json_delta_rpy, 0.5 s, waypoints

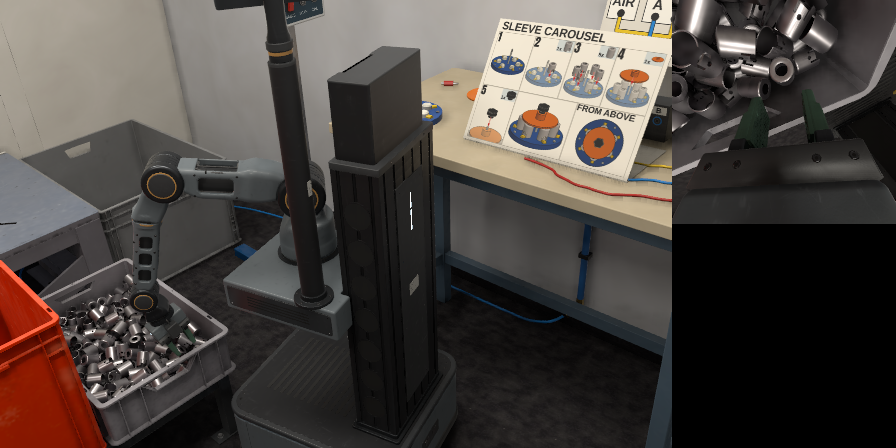R 375 199 404, -22 -22 -95, -31 -91 28, 41. Base. Camera -794 1132 1543, 49 -72 -50, -85 -51 -9

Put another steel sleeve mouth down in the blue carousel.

{"arm": {"position": {"x": -9.7, "y": -17.6, "z": -65.9}, "rotation": {"roll": 1.7, "pitch": 4.3, "yaw": -0.5}}}
